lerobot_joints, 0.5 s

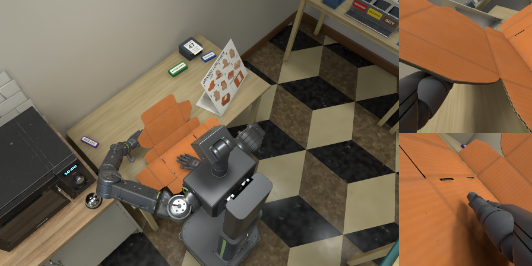R joints 17 40 -86 127 -31 -74 80, 308 -51 751, 24 7 -97, 94 24 25, 27, tips 47 87 62, 23 122 80, 3 132 81, -15 123 79, -34 104 71. L joints 98 30 -135 81 5 27 78, 558 76 874, 6 -24 -97, -21 95 -24, 23, tips 43 -88 63, 22 -118 85, 4 -129 85, -15 -122 82, -33 -101 74. Torso joints 720. Base. Camera -252 384 2437, 36 -33 -87, -71 -71 -2
{"right_j1.pos": 17.0, "right_j2.pos": 40.4, "right_j3.pos": -86.0, "right_j4.pos": 126.6, "right_j5.pos": -30.8, "right_j6.pos": -73.6, "right_j7.pos": 80.3, "right_grip.pos": 34, "right_thumb_x.pos": 46.7, "right_thumb_y.pos": 87.1, "right_thumb_z.pos": 62.4, "right_index_x.pos": 22.7, "right_index_y.pos": 121.6, "right_index_z.pos": 80.3, "right_middle_x.pos": 3.1, "right_middle_y.pos": 132.1, "right_middle_z.pos": 81.4, "right_ring_x.pos": -14.9, "right_ring_y.pos": 123.2, "right_ring_z.pos": 79.4, "right_little_x.pos": -33.6, "right_little_y.pos": 104.3, "right_little_z.pos": 70.5, "left_j1.pos": 98.2, "left_j2.pos": 30.1, "left_j3.pos": -135.4, "left_j4.pos": 80.9, "left_j5.pos": 5.3, "left_j6.pos": 27.3, "left_j7.pos": 78.1, "left_grip.pos": 28, "left_thumb_x.pos": 43.3, "left_thumb_y.pos": -88.1, "left_thumb_z.pos": 62.9, "left_index_x.pos": 22.1, "left_index_y.pos": -117.7, "left_index_z.pos": 84.9, "left_middle_x.pos": 3.6, "left_middle_y.pos": -129.1, "left_middle_z.pos": 85.1, "left_ring_x.pos": -15.0, "left_ring_y.pos": -121.7, "left_ring_z.pos": 82.0, "left_little_x.pos": -33.0, "left_little_y.pos": -101.4, "left_little_z.pos": 74.1, "t1.pos": 720.1, "forward.pos": 0.0, "left.pos": 0.0, "turn_left.pos": 0.0}

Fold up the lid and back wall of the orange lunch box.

{"right_j1.pos": 17.6, "right_j2.pos": 40.3, "right_j3.pos": -85.8, "right_j4.pos": 126.2, "right_j5.pos": -27.5, "right_j6.pos": -73.4, "right_j7.pos": 79.2, "right_grip.pos": 13, "right_thumb_x.pos": 46.7, "right_thumb_y.pos": 87.0, "right_thumb_z.pos": 62.4, "right_index_x.pos": 23.1, "right_index_y.pos": 119.4, "right_index_z.pos": 81.3, "right_middle_x.pos": 6.0, "right_middle_y.pos": 119.3, "right_middle_z.pos": 94.6, "right_ring_x.pos": -13.5, "right_ring_y.pos": 115.7, "right_ring_z.pos": 88.5, "right_little_x.pos": -33.6, "right_little_y.pos": 104.2, "right_little_z.pos": 70.8, "left_j1.pos": 102.6, "left_j2.pos": 30.8, "left_j3.pos": -139.2, "left_j4.pos": 101.6, "left_j5.pos": -15.0, "left_j6.pos": 16.6, "left_j7.pos": 92.4, "left_grip.pos": 29, "left_thumb_x.pos": 48.2, "left_thumb_y.pos": -87.7, "left_thumb_z.pos": 61.2, "left_index_x.pos": 22.1, "left_index_y.pos": -120.0, "left_index_z.pos": 81.6, "left_middle_x.pos": 3.6, "left_middle_y.pos": -128.9, "left_middle_z.pos": 85.2, "left_ring_x.pos": -14.4, "left_ring_y.pos": -121.6, "left_ring_z.pos": 81.9, "left_little_x.pos": -33.9, "left_little_y.pos": -103.0, "left_little_z.pos": 71.5, "t1.pos": 720.1, "forward.pos": -0.1, "left.pos": 0.0, "turn_left.pos": 0.0}
